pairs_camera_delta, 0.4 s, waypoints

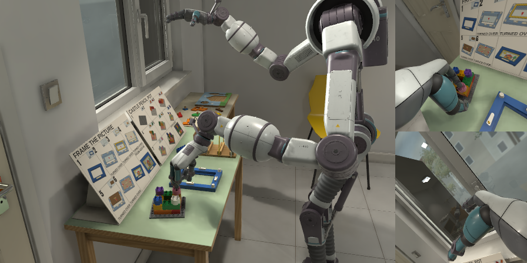R -88 -572 1812, -50 53 -68, -86 -33 38, 119, tips 21 -14 152, 30 130 154, 6 130 155. L -57 189 1334, -4 85 52, 72 -34 61, 25, tips 21 -26 153, 22 -89 155, 8 -54 92. Camera 1510, -3 -92 -38

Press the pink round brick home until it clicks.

R: position x=+0 y=-2 z=-2 rotation rx=+0.2 ry=-0.1 rz=+0.1 thumb thumb_x=+0 thumb_y=+0 thumb_z=+0 middle middle_x=+0 middle_y=+0 middle_z=+0 | L: position x=-1 y=-18 z=-7 rotation rx=+1.0 ry=+0.1 rz=-0.7 grip=+1 thumb thumb_x=+0 thumb_y=+0 thumb_z=+0 index index_x=-1 index_y=-1 index_z=-1 middle middle_x=+0 middle_y=+0 middle_z=+0
